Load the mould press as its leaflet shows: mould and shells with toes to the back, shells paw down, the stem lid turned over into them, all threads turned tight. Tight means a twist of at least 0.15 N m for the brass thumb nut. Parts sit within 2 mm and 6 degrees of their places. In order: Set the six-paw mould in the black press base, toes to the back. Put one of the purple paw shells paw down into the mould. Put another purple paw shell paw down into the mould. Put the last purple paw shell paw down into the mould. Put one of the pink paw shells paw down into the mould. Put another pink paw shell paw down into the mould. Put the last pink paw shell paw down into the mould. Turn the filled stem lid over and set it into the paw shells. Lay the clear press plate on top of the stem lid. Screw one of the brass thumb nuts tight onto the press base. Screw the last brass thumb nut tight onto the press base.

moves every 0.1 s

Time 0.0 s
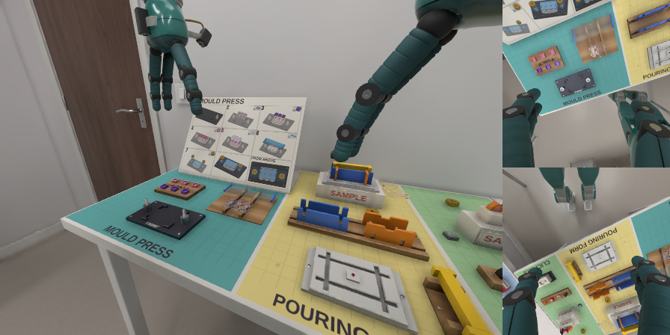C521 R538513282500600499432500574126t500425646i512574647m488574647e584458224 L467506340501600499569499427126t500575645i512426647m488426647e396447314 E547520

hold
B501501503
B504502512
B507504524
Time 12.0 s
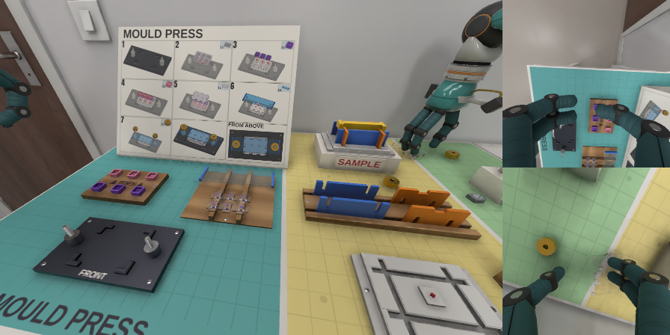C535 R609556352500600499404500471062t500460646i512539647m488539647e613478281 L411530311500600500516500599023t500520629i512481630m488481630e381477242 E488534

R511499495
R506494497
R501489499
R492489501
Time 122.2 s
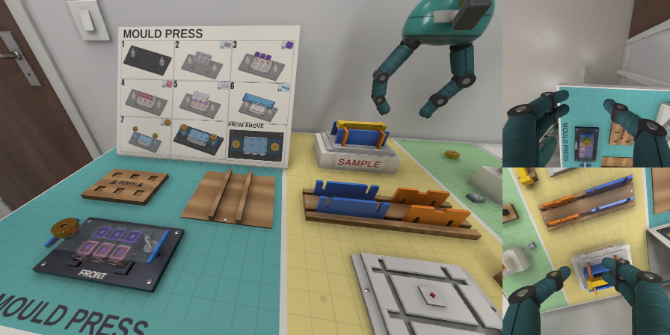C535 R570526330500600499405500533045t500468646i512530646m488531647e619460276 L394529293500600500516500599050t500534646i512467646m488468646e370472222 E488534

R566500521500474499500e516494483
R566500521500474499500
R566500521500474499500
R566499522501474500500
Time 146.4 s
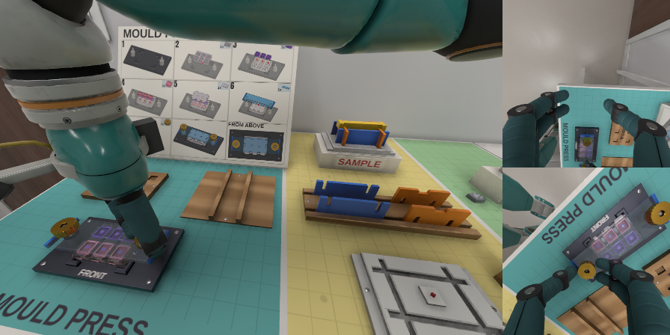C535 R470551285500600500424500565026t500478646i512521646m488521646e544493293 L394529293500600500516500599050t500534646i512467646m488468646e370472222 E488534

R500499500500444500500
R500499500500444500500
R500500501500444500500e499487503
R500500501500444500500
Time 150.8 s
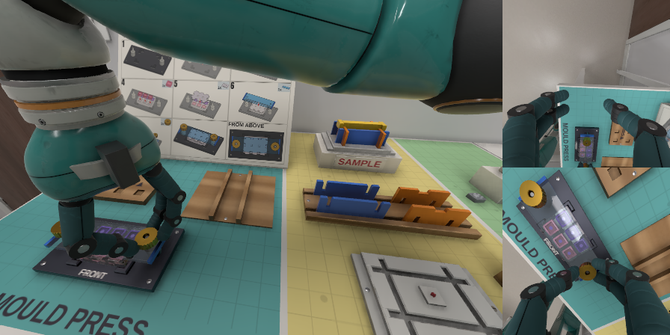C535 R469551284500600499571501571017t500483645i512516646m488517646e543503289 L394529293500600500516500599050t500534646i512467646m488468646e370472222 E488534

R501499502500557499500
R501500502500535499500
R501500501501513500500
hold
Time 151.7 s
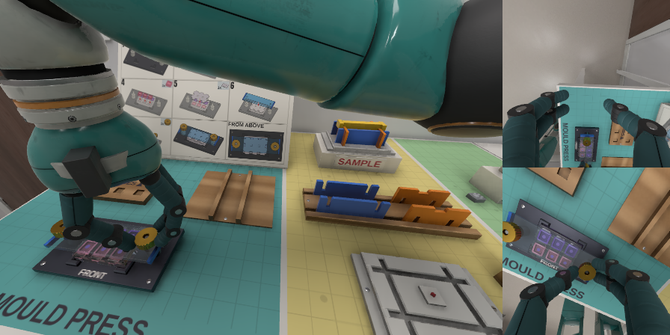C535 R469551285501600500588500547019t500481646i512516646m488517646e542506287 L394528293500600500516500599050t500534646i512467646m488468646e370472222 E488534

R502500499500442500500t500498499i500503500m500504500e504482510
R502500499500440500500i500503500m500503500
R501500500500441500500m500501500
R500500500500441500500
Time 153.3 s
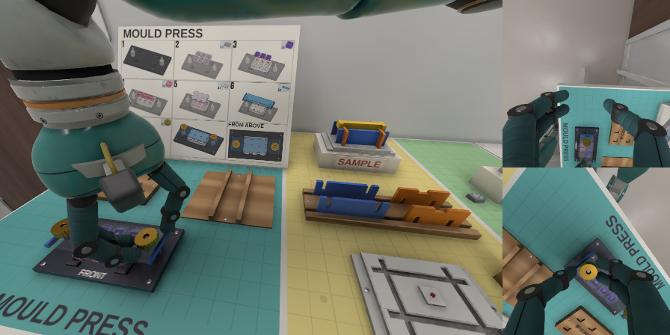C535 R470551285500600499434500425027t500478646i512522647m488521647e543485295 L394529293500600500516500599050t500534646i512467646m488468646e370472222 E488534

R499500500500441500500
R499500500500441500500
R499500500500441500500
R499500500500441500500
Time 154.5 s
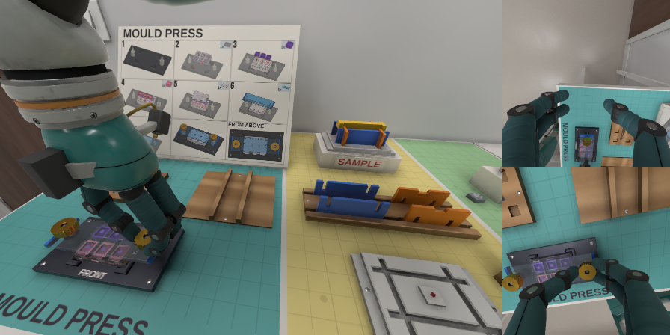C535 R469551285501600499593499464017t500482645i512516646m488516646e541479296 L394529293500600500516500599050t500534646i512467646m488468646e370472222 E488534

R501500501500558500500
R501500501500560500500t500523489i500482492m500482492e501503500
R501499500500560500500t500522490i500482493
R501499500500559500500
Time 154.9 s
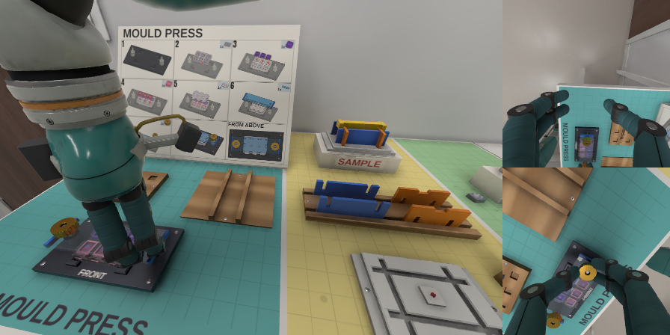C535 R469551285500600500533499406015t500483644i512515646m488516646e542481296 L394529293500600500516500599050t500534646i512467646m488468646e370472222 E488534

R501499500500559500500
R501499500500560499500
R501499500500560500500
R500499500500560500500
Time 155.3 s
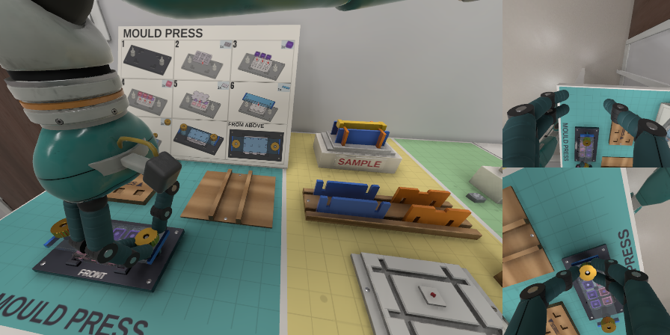C535 R470551285501600500448500415015t500483645i512515646m488516646e543484295 L394528293500600500516500599050t500534646i512467646m488468646e370472222 E488534

R500499500500559500500e501505499
R500499500500559500500
R500499501500560500500
R500499501500560500500
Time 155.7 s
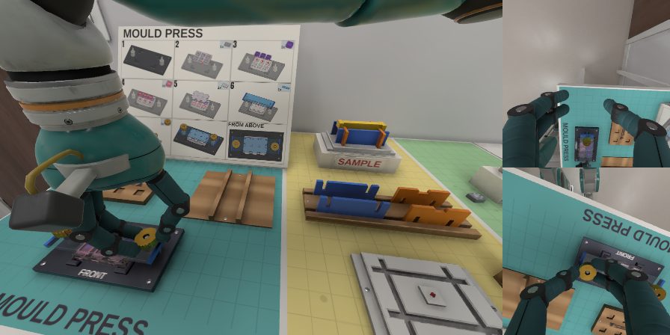C535 R470551285500600500401500486015t500483645i512515646m488516646e543488295 L394528293500600500516500599050t500534646i512467646m488468646e370472222 E488534

R500499501500559500500
R500500501500559500500e501508498
R500499501500560500500
R500499501500560500500
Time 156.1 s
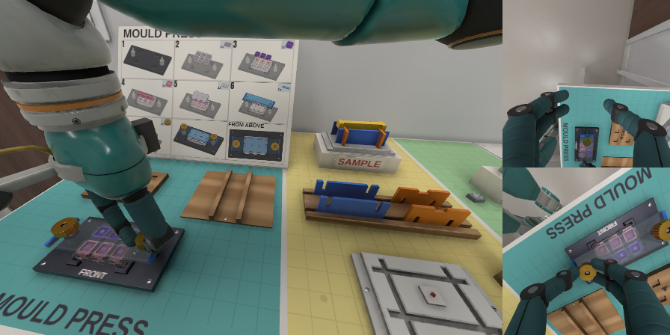C535 R469551284500600499426501568015t500483645i512514646m488516646e543492293 L394528293500600500516500599050t500534646i512467646m488468646e370472222 E488534

R501500501500560499500
R501500501500560499500
R501500502500560500500
R501500502500557500500i500485493m500481492e500510496
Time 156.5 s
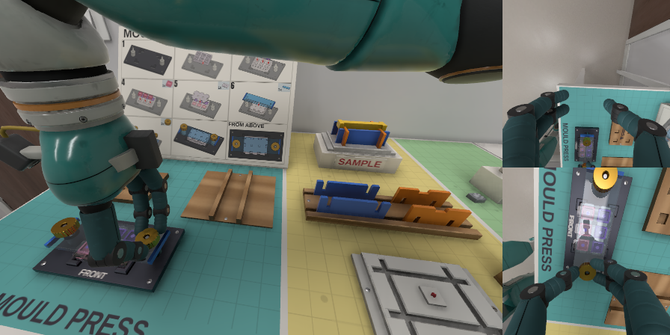C535 R469551284500600499505501600015t500483645i512513646m488516646e543498291 L394528293500600500516500599050t500534646i512467646m488468646e370472222 E488534

R502500501500536499500
R503500500500514499500t500523489i500489495m500480492
hold
R504500500i500491496m500479491
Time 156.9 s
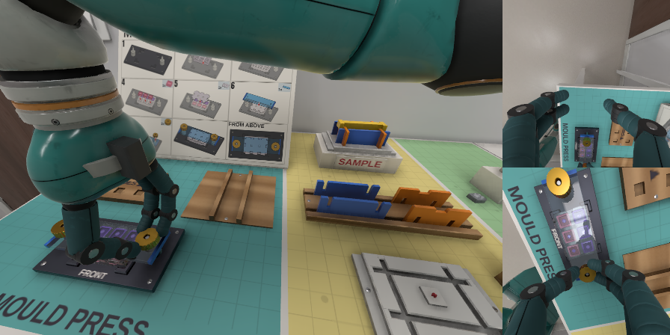C535 R468551284500600500537500593014t500483645i512510645m488517646e543499290 L394529293500600500516500599050t500534646i512467646m488468646e370472222 E488534

Rt500517492i500493497m500484494
Rt500506498i500498499m500494498
Rt500499500i500501500m500501500
Rt500498500i500502500m500502500
Rt500497500i500503500m500503500
Rt500497500i500504500m500504500
Rt500495500i500511501
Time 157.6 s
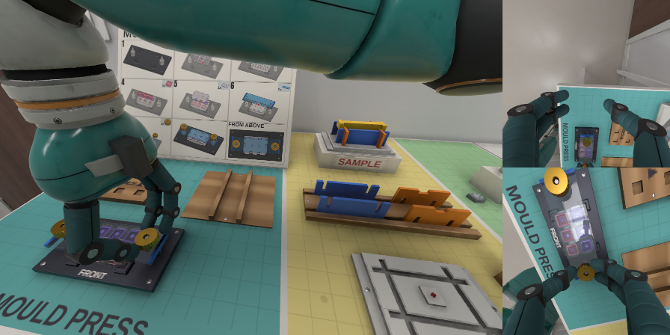C535 R469551285500600500537500593022t500478645i512514645m488521646e543499290 L394529293500600500516500599050t500534646i512467646m488468646e370472222 E488534

Rt500496500i500511501
Rt500498500
Ri500503500m500501500
R500498500t500501500
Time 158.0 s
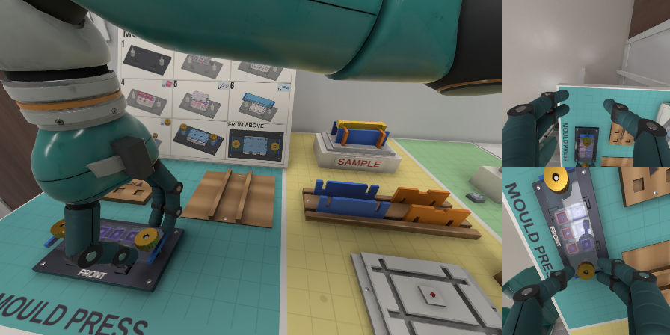C535 R469551284501600500537500593032t500475645i512524646m488523646e543499290 L394529293500600500516500599050t500534646i512467646m488468646e370472222 E488534

R500488500i500499500m500501500
R501475500500499500500
R505460497500496500500e502467512
R511452493500491500500e508451517
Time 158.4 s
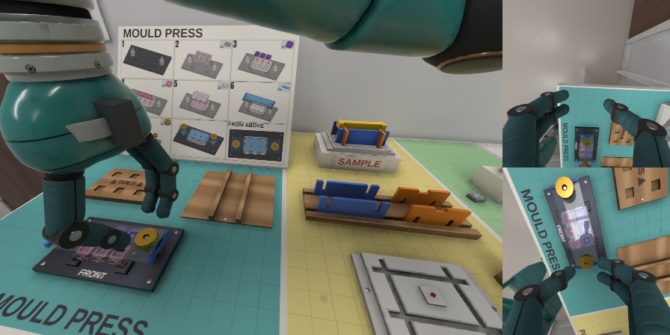C535 R470541284500600500534500594031t500475645i512523646m488523646e543493293 L394529293500600500516500599050t500534646i512467646m488468646e370472222 E488534

R522455487500479500500e516456514
R529464483500467500500e523461511
R527475484500469499500e521471508
R520485489499478499500e514484504
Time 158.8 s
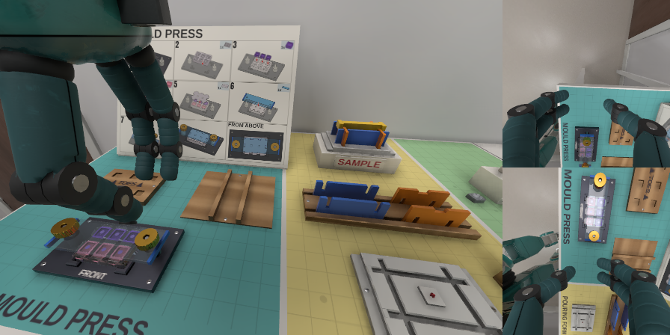C535 R480525278500600501497499600031t500476645i512523646m488523646e551476298 L394529293500600500516500599050t500534646i512467646m488468646e370472222 E488534

R510493494499489499500
hold
hold
hold
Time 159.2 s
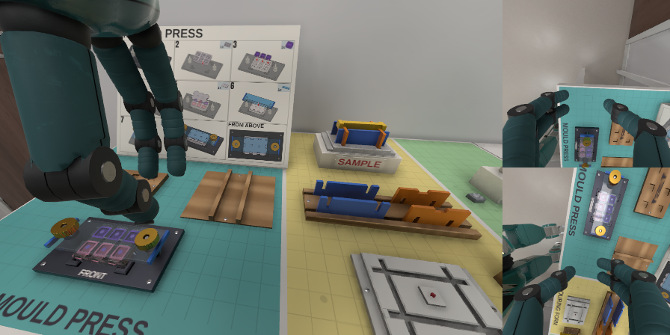C535 R483523277501600500488500599031t500476645i512523646m488523646e553474299 L394529293500600500516500599050t500534646i512467646m488468646e370472222 E488534

hold
hold
hold
hold
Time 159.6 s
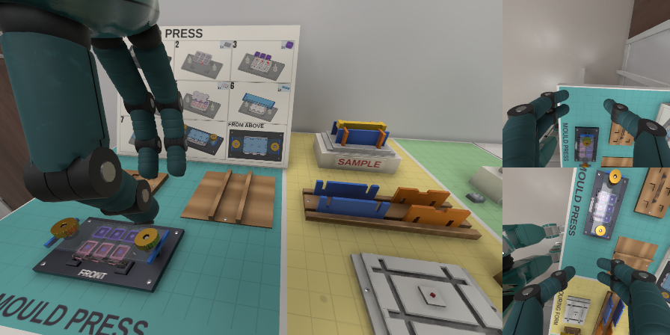C535 R483523277501600500488500599031t500476645i512523646m488523646e553474299 L394529293500600500516500599050t500534646i512467646m488468646e370472222 E488534

hold
hold
hold
hold
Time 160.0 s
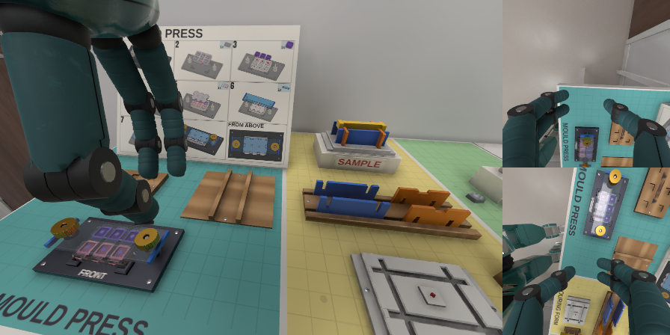C535 R483523277501600500488500599031t500476645i512523646m488523646e553474299 L394529293500600500516500599050t500534646i512467646m488468646e370472222 E488534

done
